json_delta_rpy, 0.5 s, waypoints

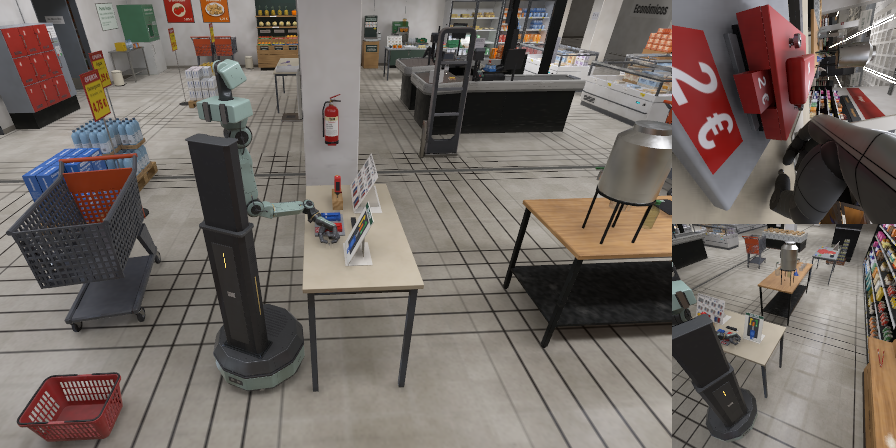R 272 -399 867, -67 -33 -67, 44 -90 0, 7, tips 22 38 128, 24 75 131, 7 52 89, -13 49 80. Base. Camera -1429 -1126 2133, 79 32 -52, 37 -93 0

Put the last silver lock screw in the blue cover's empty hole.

{"arm": {"position": {"x": -0.1, "y": 0.3, "z": -0.9}, "rotation": {"roll": 0.1, "pitch": -0.1, "yaw": 0.0}, "grip": 0.00, "thumb": {"thumb_x": 0.0, "thumb_y": 5.0, "thumb_z": 0.0}, "index": {"index_x": 0.0, "index_y": -6.9, "index_z": 0.1}, "middle": {"middle_x": -0.1, "middle_y": 0.0, "middle_z": 0.1}, "ring": {"ring_x": 0.0, "ring_y": -0.1, "ring_z": -0.5}}, "base": {"forward": 0.1, "left": 0.0, "turn_left": 0.0}}
